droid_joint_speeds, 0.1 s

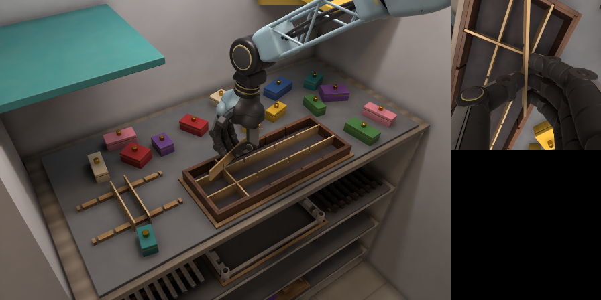R joints 3 31 2 97 7 46 -9, 769 12 120, 10 11 -99, 99 3 10, 0, tips 0 -12 175, 30 9 178, 0 10 177, -30 10 178. Torso joints 460. Camera 316 611 793, 46 -58 -67, -78 -63 0

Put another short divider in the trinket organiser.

[0.42, 0.01, 0.28, -0.01, -0.11, 0.16, -1.20, 1.00, 0.000, 0.000, 0.000, 0.000, 0.000, 0.000, 0.000, 0.000, 0.000, 0.000, 0.000, 0.000, 0.000]
